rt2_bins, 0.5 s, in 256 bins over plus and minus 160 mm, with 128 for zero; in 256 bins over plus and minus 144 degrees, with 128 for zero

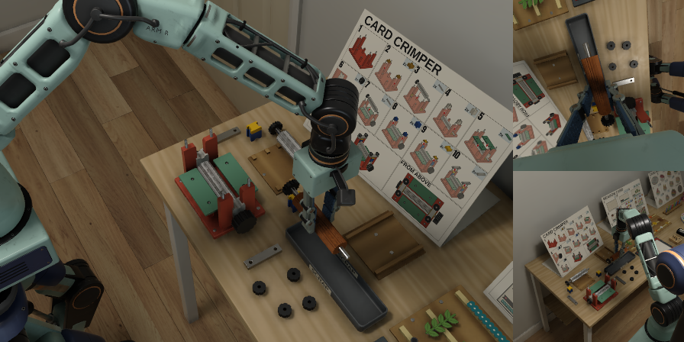R 521 -291 154, 0 1 -100, -100 3 0, 30. Base. Camera 63 -766 1104, 35 51 -78, 83 -56 1

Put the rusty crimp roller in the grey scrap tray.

0 139 91 70 128 128 128 254 128 128 128
